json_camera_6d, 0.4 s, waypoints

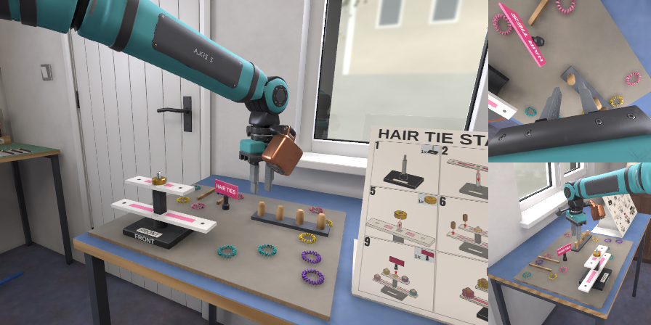R 44 62 637, -3 97 23, 83 -10 54, 33. Camera 1059, 3 -97 -23
{"arm": {"position": [0.044, 0.062, 0.637], "rotation": [-0.553, -0.212, 0.806, 0.833, -0.101, 0.544], "gripper": 0.033}}

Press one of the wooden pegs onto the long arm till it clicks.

{"arm": {"position": [0.047, 0.072, 0.640], "rotation": [-0.559, -0.203, 0.804, 0.829, -0.109, 0.549], "gripper": 0.033}}
